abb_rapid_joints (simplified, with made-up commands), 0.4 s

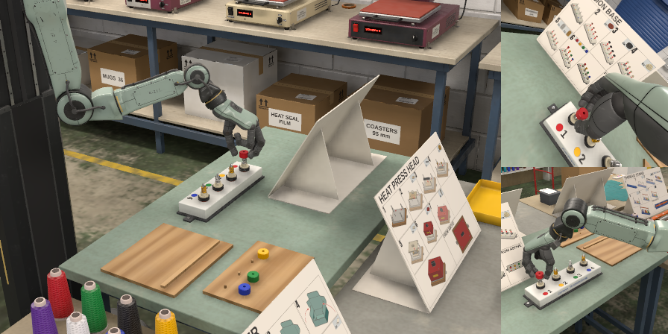R joints -45 0 105 -13 -71 21, 451 337 99, 0 -1 -100, 91 41 0, 31, tips 19 32 149, 31 81 150, 8 81 150, -13 48 79. Torso joints 836. Base. Camera 1587 -1248 988, -52 74 -43, 82 57 -2
MoveAbsJ [-45.4,0.4,105.0,-13.5,-71.1,21.2], v10, fine, tool0;
g_MoveTo 30.6;
Set_thumb [19.1,31.6,148.5];
Set_index [31.0,81.2,150.0];
Set_middle [8.0,81.4,149.6];
Set_ring [-13.4,48.5,79.4];
Set_torso [836.2];
Set_base [0.0,0.0,0.0];

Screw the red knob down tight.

MoveAbsJ [-36.5,1.1,104.2,9.1,-69.4,-15.0], v300, fine, tool0;
g_MoveTo 30.8;
Set_thumb [19.3,31.2,148.6];
Set_index [30.9,81.4,150.2];
Set_middle [8.0,81.9,149.7];
Set_ring [-13.3,48.5,79.5];
Set_base [0.1,0.0,0.0];
